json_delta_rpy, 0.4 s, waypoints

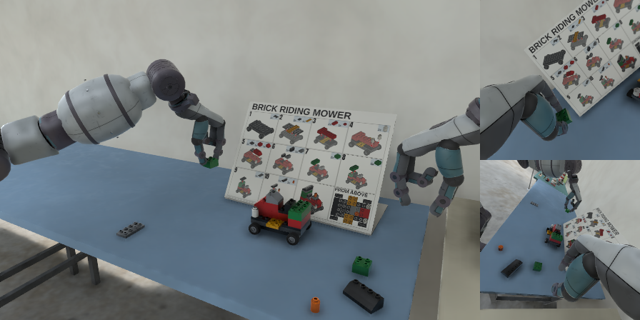R 566 -399 163, 0 0 -100, 28 96 0, 19, tips 21 31 153, 22 86 155, 9 54 93. L 645 154 132, 0 0 -100, -99 14 0, 13, tips 21 -34 153, 23 -80 155, 9 -55 79. Base. Camera -119 -468 447, 79 53 -31, 56 -83 -1

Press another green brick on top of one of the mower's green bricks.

{"right": {"position": {"x": 0.3, "y": -0.3, "z": -0.3}, "thumb": {"thumb_x": -0.2, "thumb_y": 0.1, "thumb_z": 0.0}, "index": {"index_x": -0.4, "index_y": 0.6, "index_z": 0.3}, "middle": {"middle_x": -0.1, "middle_y": -0.1, "middle_z": -0.6}}, "left": {"position": {"x": -36.1, "y": -152.9, "z": 14.6}, "rotation": {"roll": 0.6, "pitch": 0.4, "yaw": 7.2}, "grip": 0.00, "thumb": {"thumb_x": 2.2, "thumb_y": -19.6, "thumb_z": -5.1}, "index": {"index_x": 2.7, "index_y": 18.5, "index_z": -5.4}, "middle": {"middle_x": 0.0, "middle_y": 0.0, "middle_z": -0.1}}, "base": {"forward": 0.2, "left": 0.0, "turn_left": 0.0}}
